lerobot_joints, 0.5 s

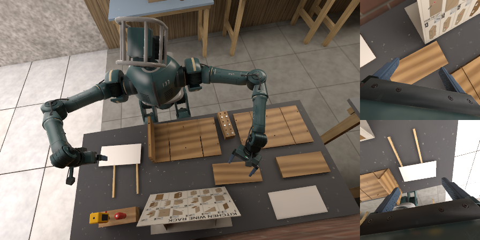R joints 122 49 -105 81 -64 115 34, 447 -319 309, -23 -1 -97, -1 -100 2, 108. L joints 113 65 -121 87 -70 59 -30, 540 372 142, 31 -27 -91, -70 -71 -3, 103. Torso joints 352. Base. Camera 750 113 1105, -49 -1 -87, 13 99 -8
{"right_j1.pos": 122.2, "right_j2.pos": 49.0, "right_j3.pos": -105.2, "right_j4.pos": 80.7, "right_j5.pos": -64.0, "right_j6.pos": 114.6, "right_j7.pos": 34.0, "right_grip.pos": 98, "left_j1.pos": 113.0, "left_j2.pos": 65.3, "left_j3.pos": -120.6, "left_j4.pos": 87.2, "left_j5.pos": -69.8, "left_j6.pos": 58.9, "left_j7.pos": -29.7, "left_grip.pos": 94, "t1.pos": 351.9, "forward.pos": 0.0, "left.pos": 0.0, "turn_left.pos": 0.0}

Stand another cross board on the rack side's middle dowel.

{"right_j1.pos": 122.2, "right_j2.pos": 49.0, "right_j3.pos": -105.2, "right_j4.pos": 80.7, "right_j5.pos": -64.0, "right_j6.pos": 114.6, "right_j7.pos": 34.0, "right_grip.pos": 98, "left_j1.pos": 111.0, "left_j2.pos": 66.5, "left_j3.pos": -120.2, "left_j4.pos": 87.3, "left_j5.pos": -70.3, "left_j6.pos": 51.4, "left_j7.pos": -20.9, "left_grip.pos": 94, "t1.pos": 351.9, "forward.pos": -0.1, "left.pos": 0.1, "turn_left.pos": 0.0}
